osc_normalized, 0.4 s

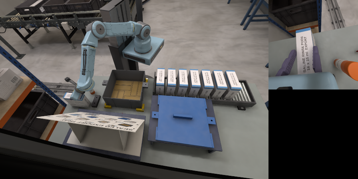R -130 -673 132, -73 -27 -62, -37 93 2, 48. Base. Camera 569 -849 813, -38 46 -80, 85 51 -12

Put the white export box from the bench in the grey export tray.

[0.121, -0.024, 0.195, -0.005, 0.007, 0.011, -0.07, 0.000, 0.000, 0.000]
